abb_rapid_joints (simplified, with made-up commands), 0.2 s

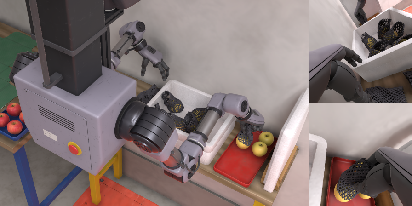R joints 22 4 86 -15 -76 31, 590 -350 105, 0 0 -100, 85 -53 0, 3, tips 14 36 125, 21 54 126, 5 55 125, -11 40 64, -27 38 59. L joints 47 -2 59 43 -96 -68, 629 123 143, -4 -13 -99, -20 97 -12, 90, tips 15 6 125, 25 -99 125, 5 -99 125, -11 -40 66, -27 -37 60. Torso joints 518. Base. Camera -654 -622 1376, 63 36 -69, 52 -85 3
T_ROB_R: MoveAbsJ [22.0,3.7,85.9,-15.5,-76.0,31.0], v10, fine, tool0;
T_ROB_R: g_MoveTo 3.4;
T_ROB_R: Set_thumb [14.2,36.0,124.8];
T_ROB_R: Set_index [21.0,54.2,125.5];
T_ROB_R: Set_middle [5.0,54.6,125.4];
T_ROB_R: Set_ring [-11.4,40.5,64.4];
T_ROB_R: Set_little [-27.1,37.8,58.7];
T_ROB_L: MoveAbsJ [47.2,-1.7,58.6,42.5,-95.8,-67.8], v10, fine, tool0;
T_ROB_L: g_MoveTo 90.4;
T_ROB_L: Set_thumb [14.6,6.2,124.8];
T_ROB_L: Set_index [25.3,-99.5,125.3];
T_ROB_L: Set_middle [5.0,-99.0,125.4];
T_ROB_L: Set_ring [-11.3,-39.7,65.9];
T_ROB_L: Set_little [-27.0,-37.5,59.8];
Set_torso [518.3];
Set_base [0.0,0.0,0.0];

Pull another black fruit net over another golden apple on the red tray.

T_ROB_R: MoveAbsJ [22.8,3.9,87.0,-15.1,-77.8,30.4], v60, fine, tool0;
T_ROB_R: g_MoveTo 0.0;
T_ROB_R: Set_thumb [14.8,38.8,123.8];
T_ROB_R: Set_index [21.1,52.3,124.6];
T_ROB_R: Set_middle [5.0,53.5,124.6];
T_ROB_R: Set_ring [-11.4,40.5,64.5];
T_ROB_R: Set_little [-27.1,37.8,58.3];
T_ROB_L: MoveAbsJ [47.5,-3.1,57.2,44.2,-95.8,-58.5], v150, fine, tool0;
T_ROB_L: Set_thumb [14.7,6.1,124.8];
T_ROB_L: Set_index [24.9,-99.5,125.4];
T_ROB_L: Set_middle [5.0,-99.2,125.4];
T_ROB_L: Set_ring [-11.4,-40.1,65.5];
T_ROB_L: Set_little [-27.0,-37.5,59.9];
